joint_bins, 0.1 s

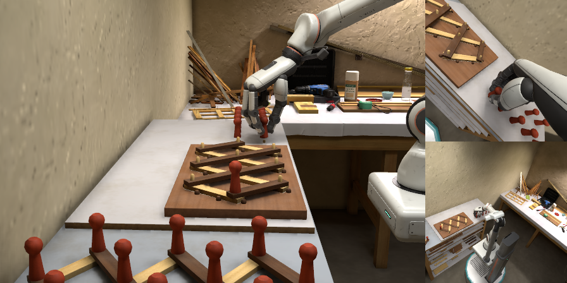R joints 28 -16 132 25 48 -80, 474 -101 58, 0 0 -100, 97 25 0, 4, tips 22 53 176, 34 82 178, 8 77 178, -14 57 85, -30 57 76. Torso joints 401. Base. Camera 543 1243 363, 5 -97 -25, -100 -5 -1

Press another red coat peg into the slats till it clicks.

122 123 129 122 129 139 0 128 128 128 128 128 128 128 128 128 128 129 126 128 129 127 128 128 128 128
